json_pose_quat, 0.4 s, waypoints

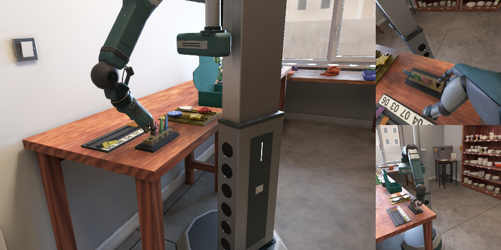R 3 437 83, 68 -33 -65, -73 -42 -55, 49, tips 15 3 124, 15 91 125, 7 44 74. Base. Camera -821 844 384, 77 -56 -32, -60 -80 -3
{"arm": {"position": [0.003, 0.437, 0.083], "rotation": [0.072, -0.734, 0.535, -0.411], "gripper": 0.049, "thumb": [0.015, 0.003, 0.124], "index": [0.015, 0.091, 0.125], "middle": [0.007, 0.044, 0.074]}, "base": [0.000, 0.000, 0.000]}

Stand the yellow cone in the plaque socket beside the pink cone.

{"arm": {"position": [0.028, 0.465, 0.082], "rotation": [0.160, -0.583, 0.733, -0.311]}}
